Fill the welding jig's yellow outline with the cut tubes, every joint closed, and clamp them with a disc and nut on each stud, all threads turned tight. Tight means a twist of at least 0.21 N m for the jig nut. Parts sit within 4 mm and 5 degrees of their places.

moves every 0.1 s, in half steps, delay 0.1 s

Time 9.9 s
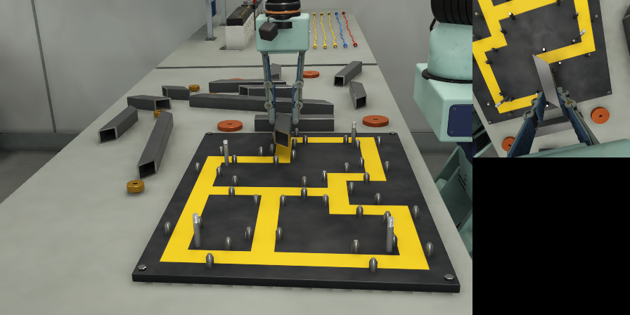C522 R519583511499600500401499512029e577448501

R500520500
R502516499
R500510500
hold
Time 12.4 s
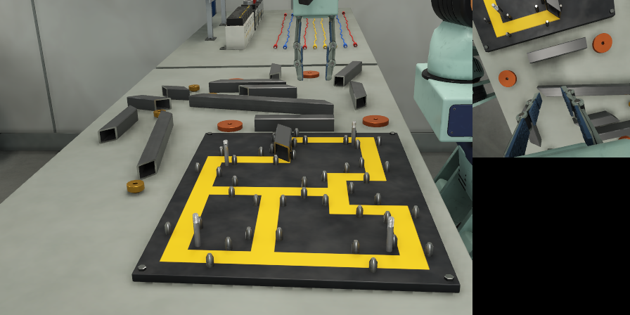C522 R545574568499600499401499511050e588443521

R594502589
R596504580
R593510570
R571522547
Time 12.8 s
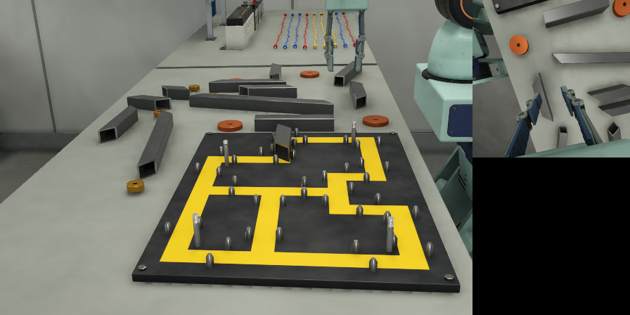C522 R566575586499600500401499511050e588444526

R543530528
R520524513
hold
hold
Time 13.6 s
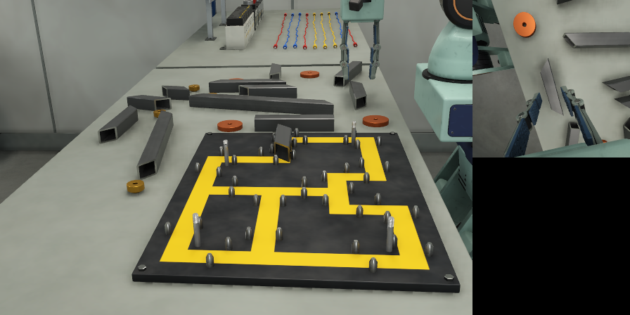C522 R572584589501600501401501511050e578447532

R502544499
R502526499
hold
R500500500
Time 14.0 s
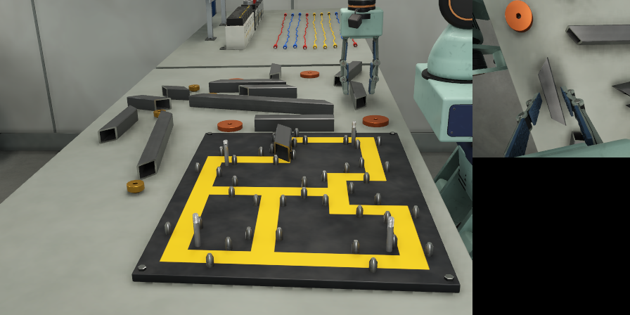C522 R572591589501600501401501511050e574450536

R500500500500500500460
R500500500500500500460
R500500500500500500460
hold
hold
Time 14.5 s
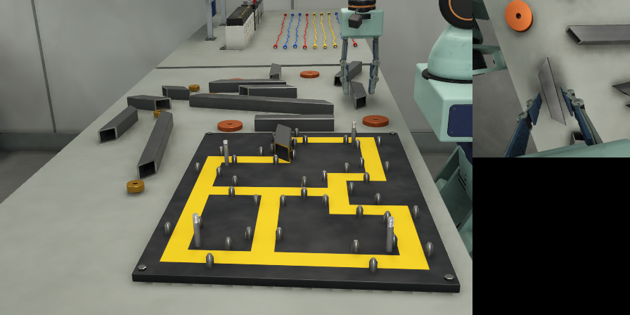C522 R572591589501600501401501511042e574450536

R500500500500500500460
R500500500500500500470
hold
hold
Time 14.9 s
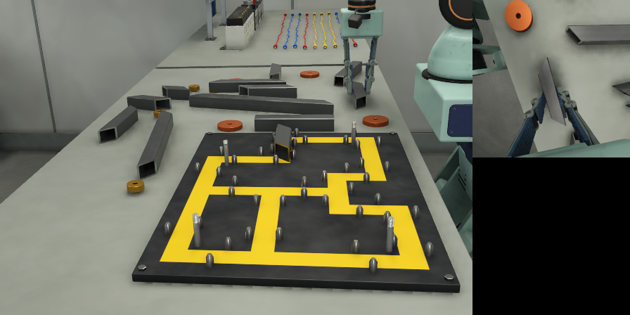C522 R572591589501600501401501511030e573450536

hold
R500472500
R495442498500496500500
R473418487500484500500
R450412471500468500500
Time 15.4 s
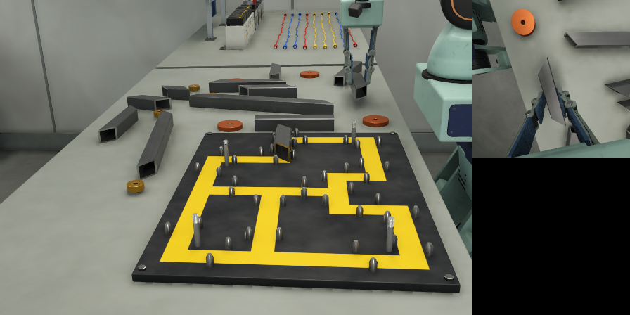C522 R569580588500600501400500505030e583445529

R423430449500450500500
R405458431500438500500
R401480418500434500500
R404492407498434501500
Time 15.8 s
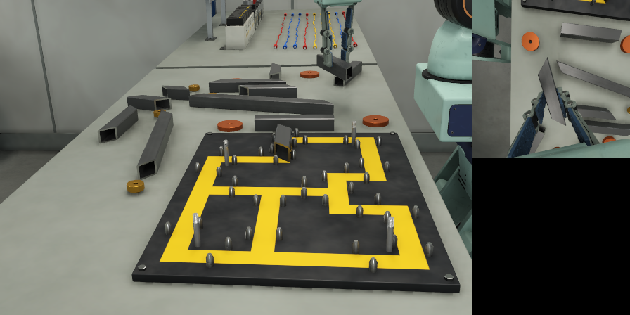C522 R550570573501600502407501462030e594442522

R415498402498436501500
R420498394498436501500
R428498388497438504500
R437498382497438504500
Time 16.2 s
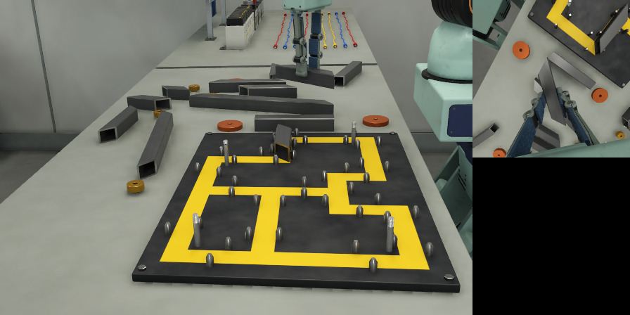C522 R532570550500600501436501423030e592442519

R447498381498438501500
R454498376498440501500
R461498372498440501500
R469498370498440501500
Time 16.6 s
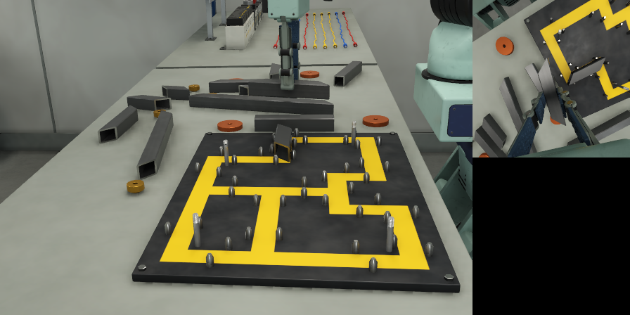C522 R522570523500600502477501403030e589443514

R479498369497442499500
R488498365497444499500e487506466
R496498366498444501500e491506464
R504498366498442501500
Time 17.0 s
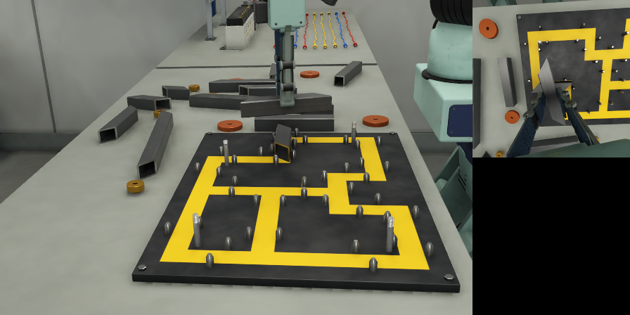C522 R519569494500600502520502402030e586444507

R515498369497444499500
R522498370496446500500
R531498370496444500500
R539498373498444501500
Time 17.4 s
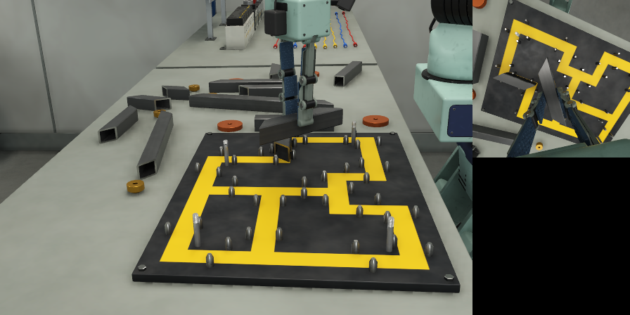C522 R524570466500600500559500419030e585445500

R547498376498446501500
R555498378497446499500
R564498386499446498500
R569498392500446500500
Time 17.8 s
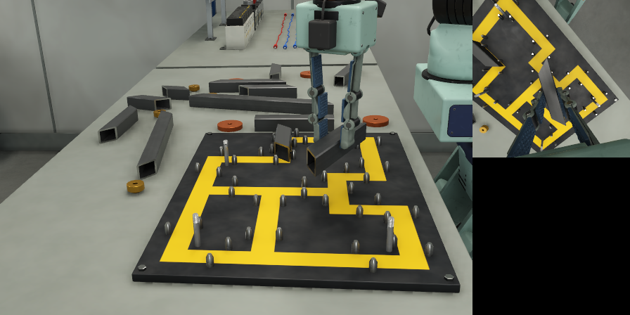C522 R536570439500600501587501451030e584448492

R575502395497446499500
R573506410497454499500e510512462
R557516436497466499500
R537526462497478499500
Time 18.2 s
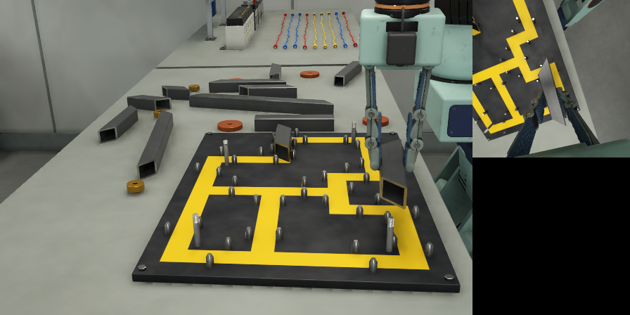C522 R551572419500600500599500484030e585451483

R513518487
R504506498500498500500
hold
hold
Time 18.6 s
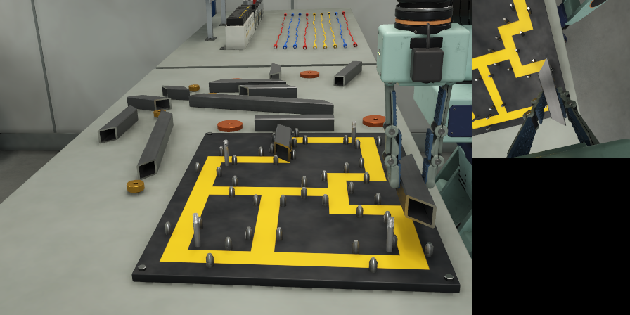C522 R553575417500600500599500488030e585451481

R496514502
R496530502
R498534501
R500526500
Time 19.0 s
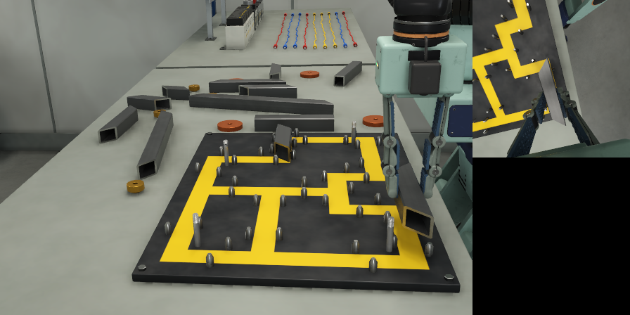C522 R553580418500600500599500488030e583453478

R500522500
R500522500
R500520500
R501520502
